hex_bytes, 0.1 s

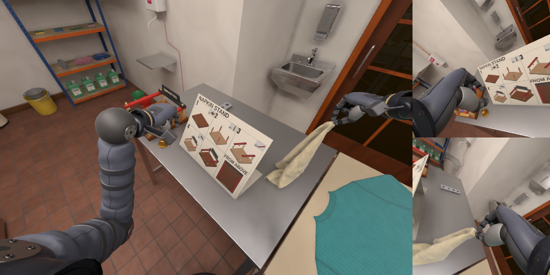R 423 343 425, -3 97 26, -13 -26 96, 0, tips 16 41 124, 17 55 125, 7 45 63, -10 43 56, -22 41 51. L -102 362 402, 13 93 34, -34 36 -87, 8, tips 15 -31 125, 15 -63 125, 7 -43 74, -10 -40 66, -21 -39 60. Base. Head 14 45. Camera 689, 0 71 71, 100 0 0

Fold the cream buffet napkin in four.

7FC80F7457CC7FE81CFFF800800800800800800800800800800800800800800800800800800800800800EB6800800800800800800800800800800800800800800800800800800800800
